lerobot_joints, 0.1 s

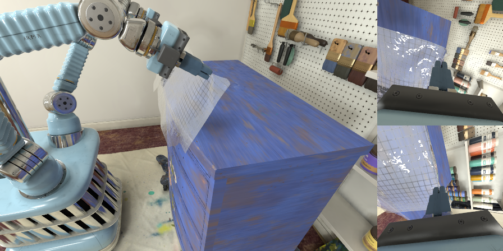R joints 32 2 36 78 -22 40 95, 606 -343 1008, 88 -2 -48, 48 -9 87, 1. L joints 40 27 94 84 95 -69 135, 604 180 1010, 88 0 -48, 48 -3 88, 2. Torso joints 255. Camera 469 -759 1147, 20 81 -55, 97 -22 3
{"right_j1.pos": 32.4, "right_j2.pos": 1.7, "right_j3.pos": 35.8, "right_j4.pos": 78.3, "right_j5.pos": -22.1, "right_j6.pos": 39.6, "right_j7.pos": 95.4, "right_grip.pos": 1, "left_j1.pos": 39.7, "left_j2.pos": 26.8, "left_j3.pos": 94.4, "left_j4.pos": 83.8, "left_j5.pos": 95.5, "left_j6.pos": -68.9, "left_j7.pos": 135.3, "left_grip.pos": 2, "t1.pos": 254.9}

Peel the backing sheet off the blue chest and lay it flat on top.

{"right_j1.pos": 26.9, "right_j2.pos": 10.5, "right_j3.pos": 34.9, "right_j4.pos": 73.9, "right_j5.pos": -36.7, "right_j6.pos": 34.2, "right_j7.pos": 106.0, "right_grip.pos": 0, "left_j1.pos": 31.7, "left_j2.pos": 31.8, "left_j3.pos": 85.0, "left_j4.pos": 79.3, "left_j5.pos": 87.4, "left_j6.pos": -63.2, "left_j7.pos": 136.0, "left_grip.pos": 0, "t1.pos": 255.0}
